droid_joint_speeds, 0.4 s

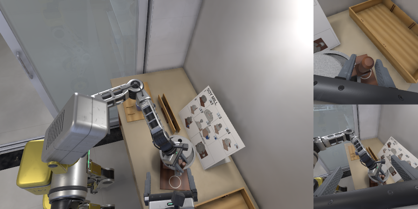R joints 93 46 -29 94 -56 90 -24, 382 -150 568, 16 89 -42, 97 -7 21, 110. L joints 92 26 -94 101 -121 53 49, 535 -26 215, 56 -43 -71, -61 -79 0, 44. Torso joints 417. Base. Camera 259 -297 1162, 17 55 -81, 98 -14 11

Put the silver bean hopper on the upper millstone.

[0.00, 0.00, 0.00, 0.00, 0.00, 0.00, 0.00, 0.00, 0.20, 0.29, 0.14, 0.41, 0.15, 0.28, 0.14, 0.29, 0.000, 0.000, 0.000, 0.000]
